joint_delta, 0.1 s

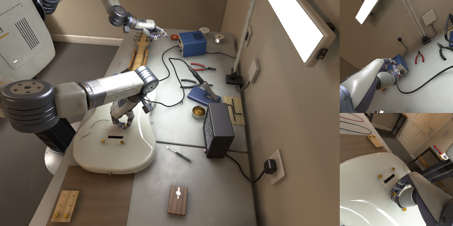R joints 88 5 -110 68 112 -104 -154, 490 -49 83, 0 0 -100, -81 -58 0, 3, tips 15 37 124, 24 55 125, 7 55 125, -10 43 56, -22 42 51. L joints 44 98 -76 135 4 -63 106, 429 464 138, 32 20 -93, -79 -48 -37, 0, tips 33 -78 94, 29 -110 121, 5 -40 64, -10 -37 59, -22 -37 54. Torso joints 641. Base. Camera 791 -405 716, -19 58 -79, 95 31 0

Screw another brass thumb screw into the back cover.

R487549530486585554686497t500509497i499497499m500495498r500500500l500500500 L503504505503508499494500t500500500i500500500m500500500r500500500l500500500 T496 B500500500
